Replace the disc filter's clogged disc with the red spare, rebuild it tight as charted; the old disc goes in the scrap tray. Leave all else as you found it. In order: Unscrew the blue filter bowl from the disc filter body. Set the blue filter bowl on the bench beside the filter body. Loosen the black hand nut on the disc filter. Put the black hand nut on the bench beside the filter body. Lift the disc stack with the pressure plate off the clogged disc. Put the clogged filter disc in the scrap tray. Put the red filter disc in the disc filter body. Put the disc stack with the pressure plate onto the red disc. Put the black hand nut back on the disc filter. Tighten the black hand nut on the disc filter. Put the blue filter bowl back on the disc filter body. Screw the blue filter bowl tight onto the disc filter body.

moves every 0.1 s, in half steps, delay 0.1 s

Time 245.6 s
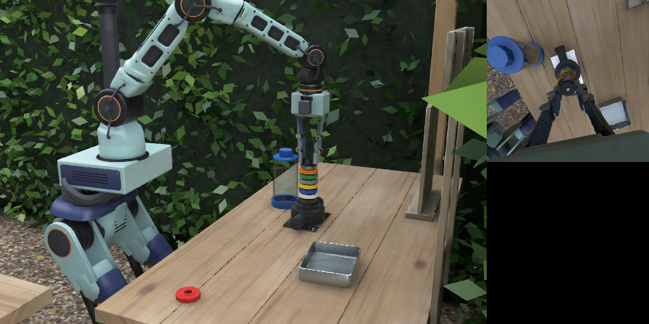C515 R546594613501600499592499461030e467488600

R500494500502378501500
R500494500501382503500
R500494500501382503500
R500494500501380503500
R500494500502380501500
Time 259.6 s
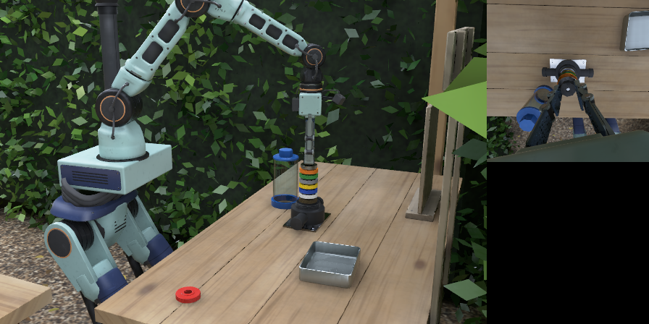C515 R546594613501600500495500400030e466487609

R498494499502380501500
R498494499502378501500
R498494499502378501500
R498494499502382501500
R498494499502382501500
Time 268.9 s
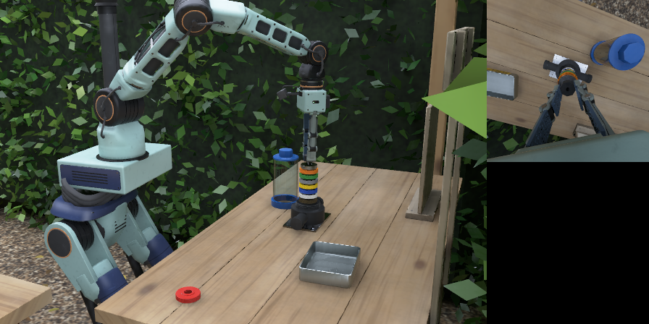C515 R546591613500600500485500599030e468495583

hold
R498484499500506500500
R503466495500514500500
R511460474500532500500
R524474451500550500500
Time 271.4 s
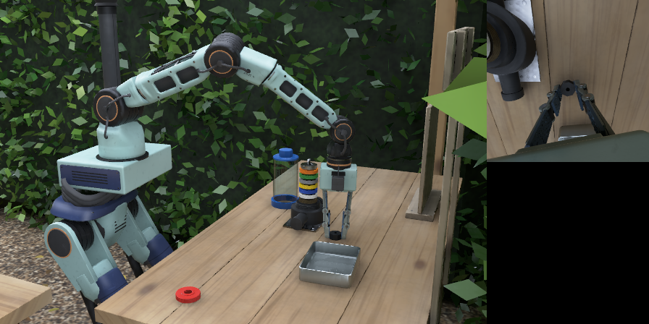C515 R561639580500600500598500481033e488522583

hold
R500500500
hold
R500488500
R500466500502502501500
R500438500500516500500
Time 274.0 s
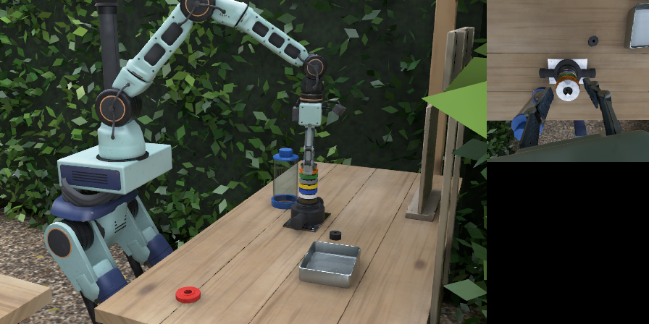C515 R546602613499600500482500402072e470490609

R498558499
R500556500499500497500
R500552500
R500536500
R500516500
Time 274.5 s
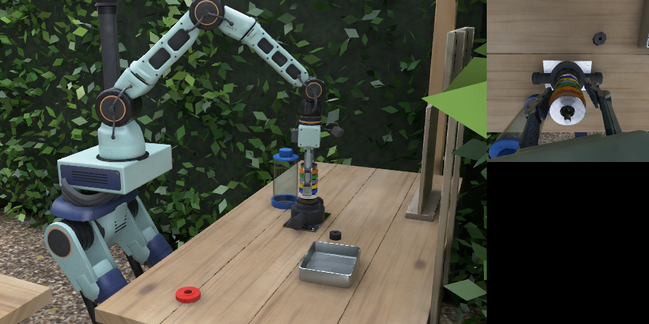C515 R546618613500600500482500402072e476495609

hold
hold
hold
R500500500500500500460
R500500500500500500460
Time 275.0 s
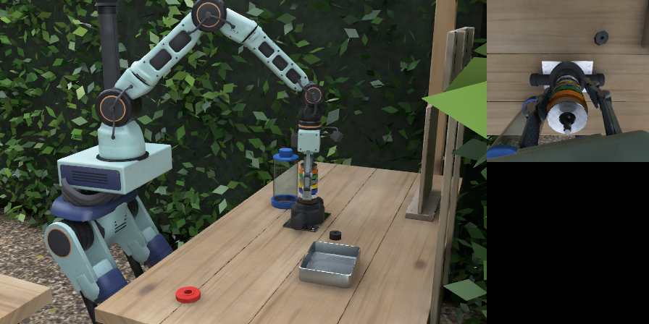C515 R546620613500600500482500402071e476496609

R500500500500500500460
R500500500500500500460
R500500500500500500460
R500500500500500500490
R500496500500500500490
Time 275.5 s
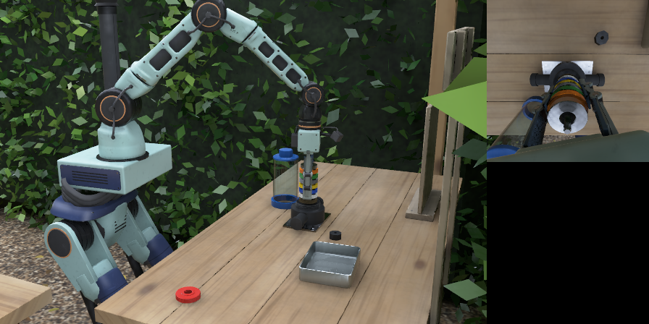C515 R546620613500600500482500402051e476496609

R500480500500500500490
R502460501
R502442501
R500432500
R500428500
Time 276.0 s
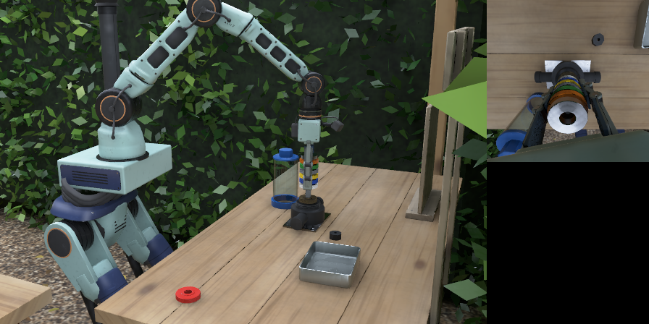C515 R546611613501600500482500402051e473493609

R500428500
R501430498
R501432498
R500440500
R502454501
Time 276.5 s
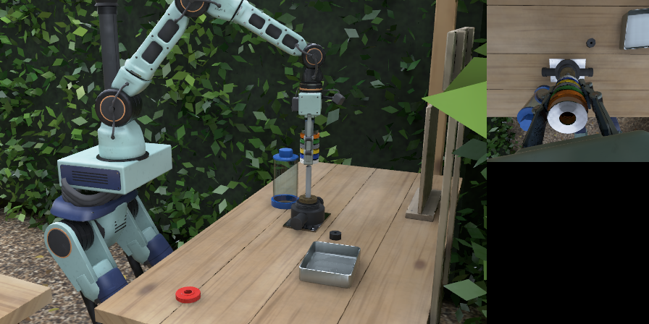C515 R546592612501600500482500402051e466487609

R500476500
hold
hold
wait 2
R495484497
R484474492
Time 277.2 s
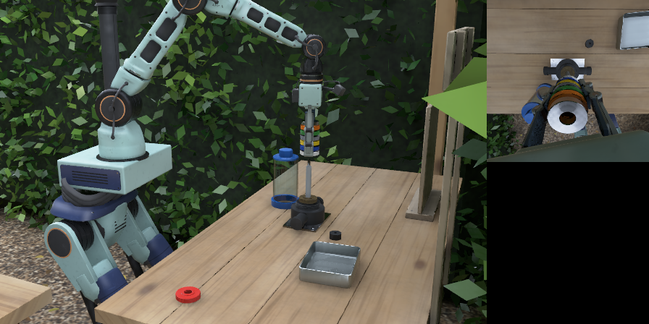C515 R545587612500600500482500402051e464485609

R461484479502500501500
R440506468
R429528460
R429542460
R431560463
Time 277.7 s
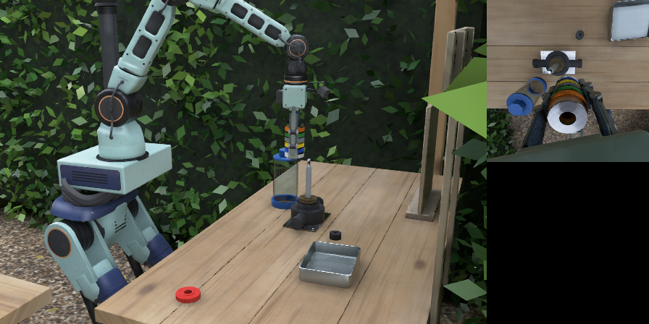C515 R532589605500600501482501402051e455479608

R440570468
R451582474
R463588480
R474592486
R481594490
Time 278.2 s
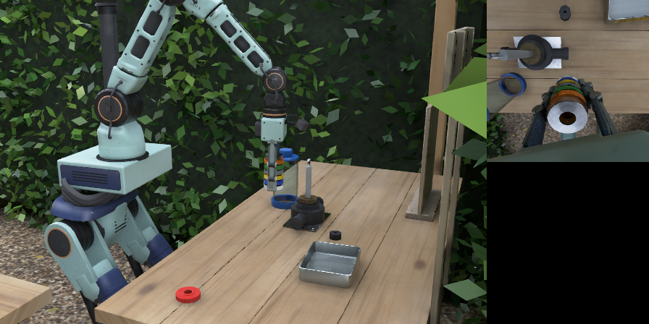C515 R519611598500600501482501402051e455480604

R486594492
R491588495
R496574498
R497560501
R499540502
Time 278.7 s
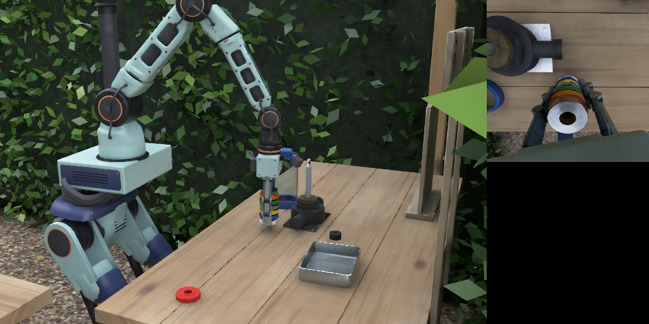C515 R516635596499600501482501402051e469490601

R500526500
R500512500
hold
hold
R498504499500500500521
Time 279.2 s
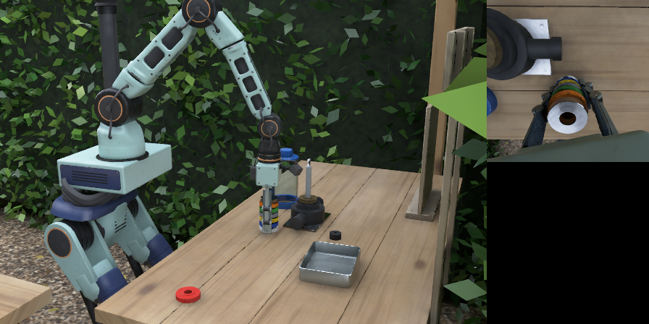C515 R516639597500600500482500402051e473493600

hold
hold
hold
hold
hold
R502488501
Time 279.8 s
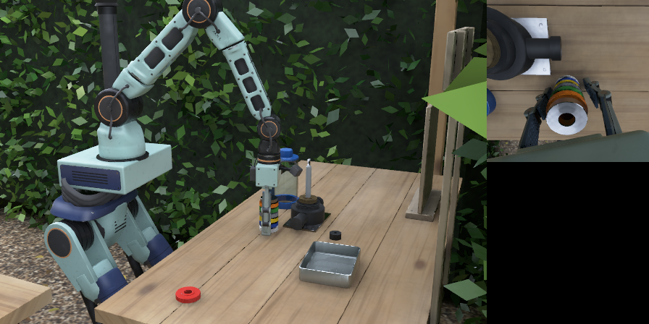C515 R516640596500600500482500402072e473494600

R502466501
R500446500
R498432499
R500424500
R500424500
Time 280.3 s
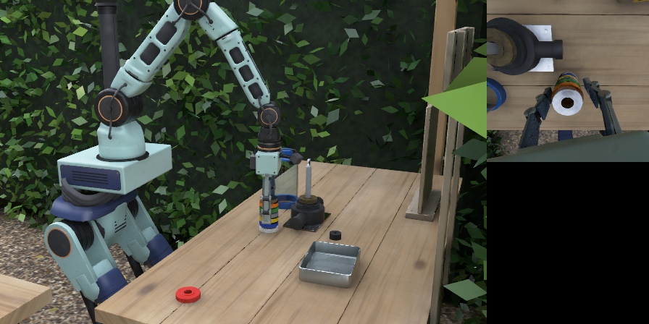C515 R516629596501600500482500402072e466487601

R505422503
R509422505
R521422511
R540422519
R555422529
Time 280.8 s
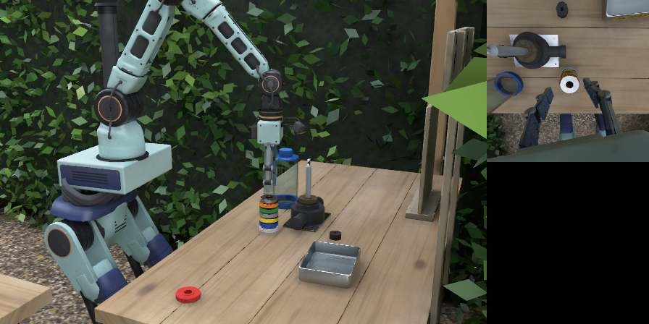C515 R518608598501600500482500402072e454479604

R561426535
R566430538
R571438538
R569464537
R562498533
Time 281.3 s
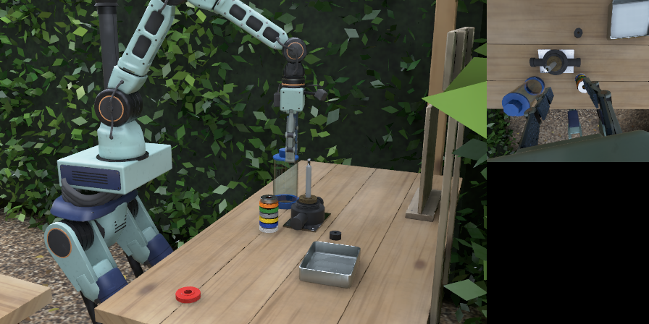C515 R534588606500600500482500402072e456480608

R546540525
R532576517
R518592509
R507594504
R500590500
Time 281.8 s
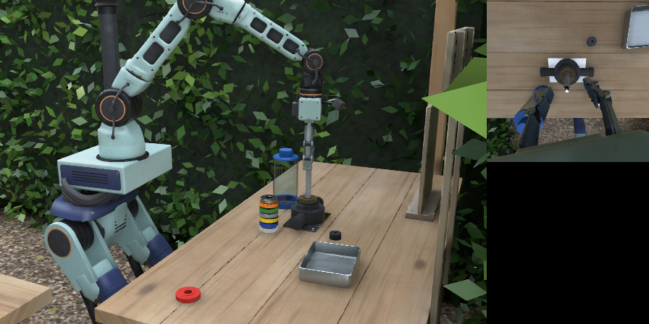C515 R546600613499600500482500402072e469489609

R498588499
R500574500
R497562501
R498540499
hold
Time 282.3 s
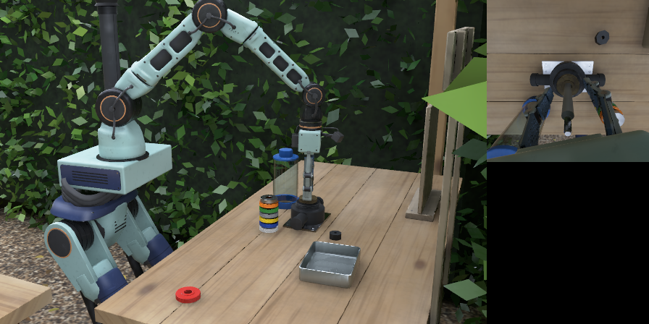C515 R546621613500600500482500402072e477497609

hold
R500498500
hold
R500500500500500500460
R500500500500500500460
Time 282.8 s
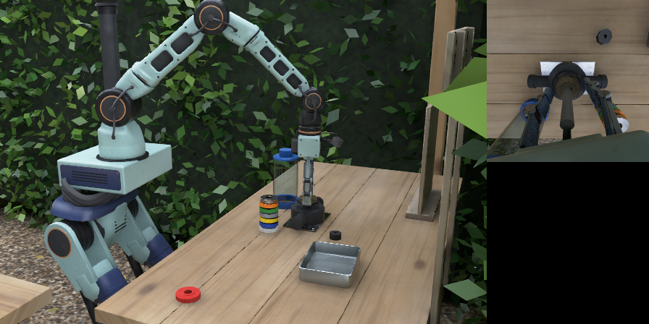C515 R546624613500600500482500402072e478498609

R500500500500500500460
R500500500500500500460
R500500500500500500490
R500500500500500500490
R500486500500500500490
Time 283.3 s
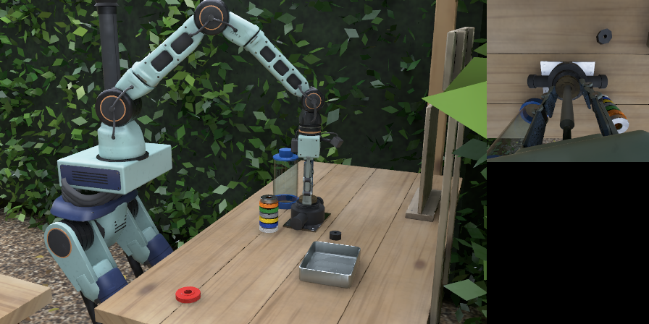C515 R546624613500600500482500402051e478498609

R500462500
R500438500
R502420501
R502412501499500502500
R500412500
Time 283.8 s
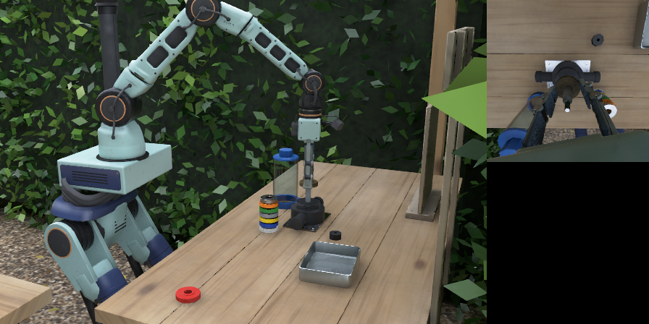C515 R546609613501600500482500402051e473492609

R502412501
R502412501
R501420489
R500440466
R504472437
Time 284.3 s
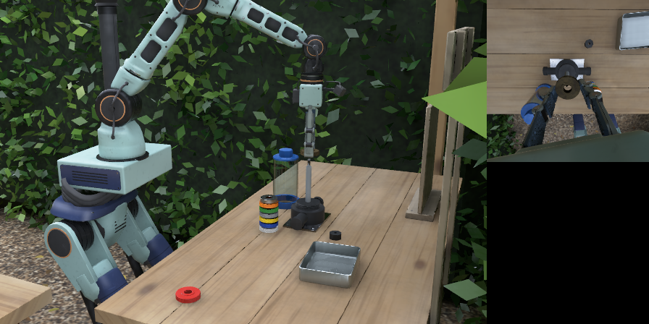C515 R546586611500600500482500402051e465485610

R506502412
R505524401
R507536397
R506542399
R505546401
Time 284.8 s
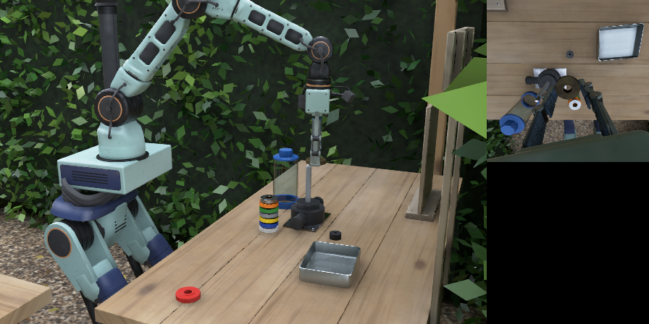C515 R547589587499600500482500402051e466488601

R507546402
R505544405
R505544405
R504546403
R505550405
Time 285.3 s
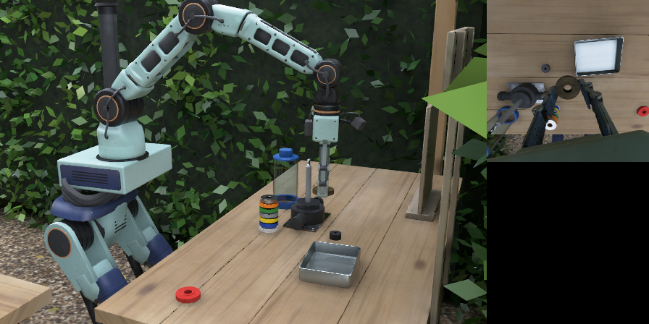C515 R549602560499600500482500402051e472497589

R505552410
R505560414
R505568423
R504568441
R504558468
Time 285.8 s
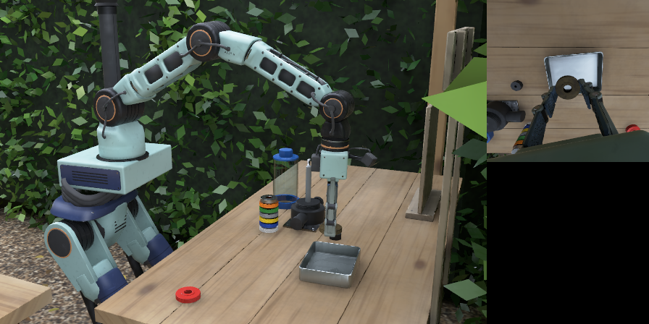C515 R550618537499600500482500402051e478513575

R501540485
hold
R500502500
hold
hold
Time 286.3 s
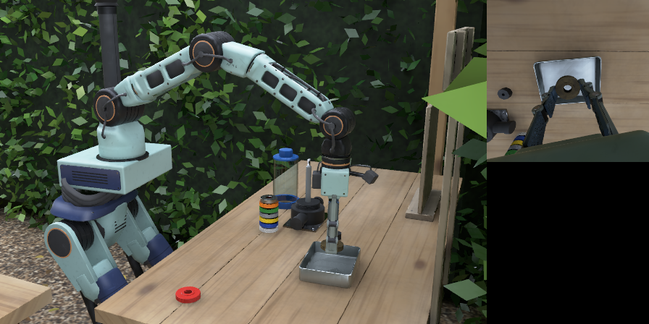C515 R550625534500600500482499402051e480519572

R500520500
R500540500
R500552500
R499550502501500498500
R499542502
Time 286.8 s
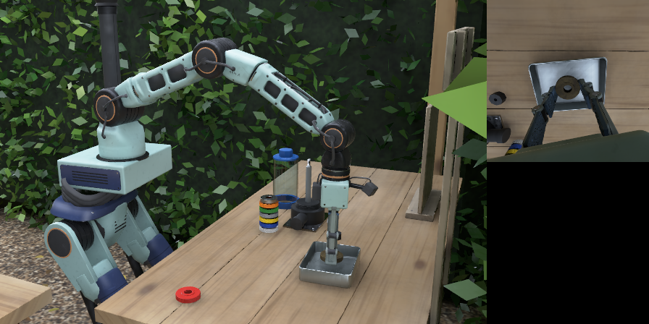C515 R550633534500600500482500402051e482523572

R500530500
R500512500
hold
hold
R500506500500500500517
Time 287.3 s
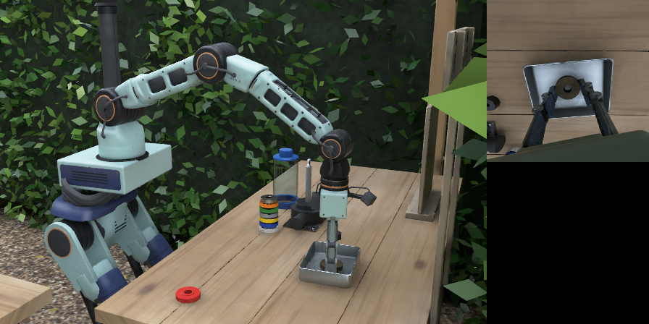C515 R550638534501600500482500402051e483526571

hold
hold
hold
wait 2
R500488500
R500464500
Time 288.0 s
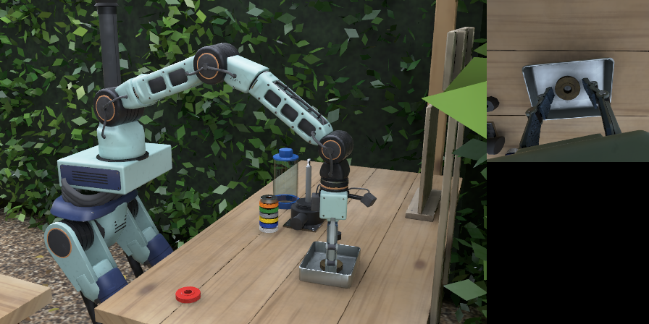C515 R550639534501600500482500402068e483526571

R496444498
R488440496
R465450486
R432464475
R410478465502500501504
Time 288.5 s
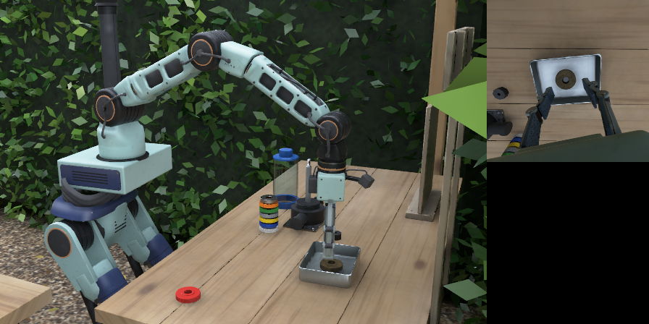C515 R547626533501600500482500402068e478516571

R400488462e443450476
R400496462e443458476
R396498460e445462480
R400500462e449466482
R400500462e450472480
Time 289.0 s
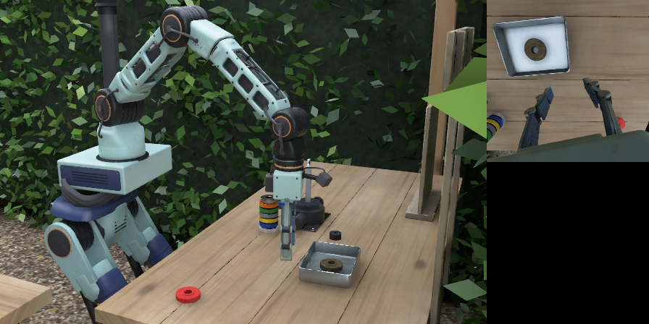C515 R520623523501600500482500402072e463503566

R398502461
R396502460
R398502461
R398504461
R402508463
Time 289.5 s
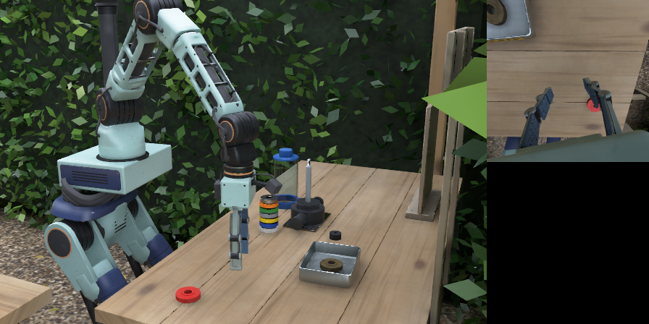C515 R493624512501600500482500402072e449496561

R403514462
R415522468
R443530479
R471526491
R488512496
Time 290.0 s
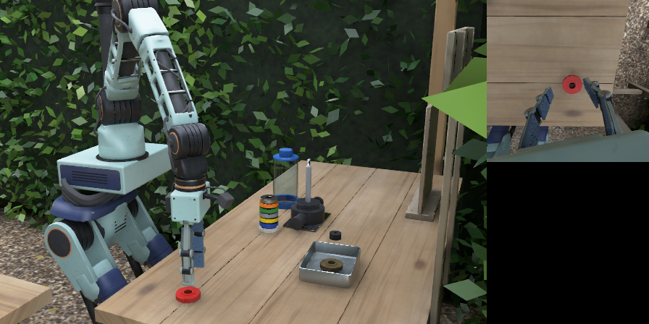C515 R470629504500600500482500402072e438495555

R496502498
hold
hold
R497516496
R494534494500502500500
